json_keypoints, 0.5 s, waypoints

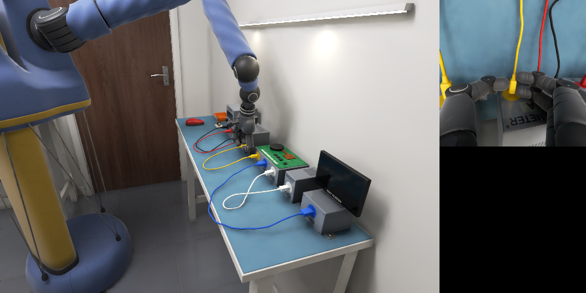R 406 -854 39, 19 17 -97, 60 76 25, 10, tips 0 -17 158, 15 15 159, -15 16 159. Base. Camera -471 -1287 491, 77 48 -42, 53 -85 0
{"arm": {"points": [383.4, -874.2, 155.0, 397.3, -865.8, 35.1, 415.3, -842.7, 42.6], "thumb": [0.0, -17.3, 157.7], "index": [15.2, 15.0, 159.1], "middle": [-15.2, 16.0, 159.4]}, "base": [0.0, 0.0, 0.000]}

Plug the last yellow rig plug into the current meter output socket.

{"arm": {"points": [382.9, -873.7, 154.9, 394.1, -868.9, 33.9, 417.6, -839.0, 43.6], "thumb": [0.0, -22.5, 158.7], "index": [15.2, 20.3, 160.1], "middle": [-15.2, 20.5, 159.6]}}
